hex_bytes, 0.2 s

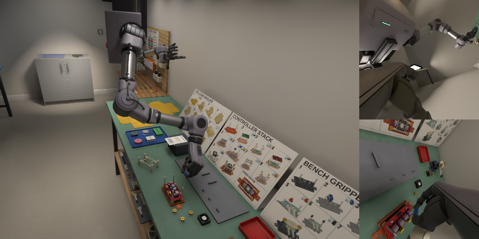R 71 607 712, -56 82 -15, 58 25 -78, 5, tips 15 32 124, 22 61 125, 5 45 63, -12 43 55, -28 40 51. L 21 230 1456, 87 -18 -46, 49 39 78, 96, tips 15 12 123, 26 -105 124, 5 -106 125, -16 -106 122, -40 -102 103. Base. Camera 727, 3 44 90, 100 -7 0

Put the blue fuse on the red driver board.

8198118A37908F797FFFF800800800800800800800800800800800800800800800800800800800800800000800800800800800800800800800800800800800800800800800800
